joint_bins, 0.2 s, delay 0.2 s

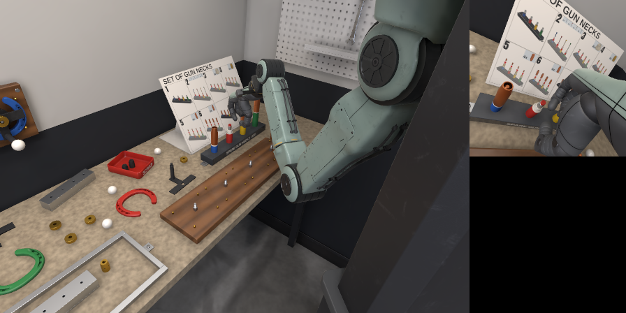R joints -10 21 110 8 -95 -10, 641 146 134, 0 1 -100, 92 39 0, 13, tips 22 34 128, 23 79 131, 8 53 89, -14 48 79. Torso joints 680. Base. Camera -289 299 644, 81 -13 -57, -12 -99 5

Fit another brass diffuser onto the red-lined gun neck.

145 129 120 132 134 123 29 128 128 128 128 128 128 128 128 128 128 128 128 128 128 128 128
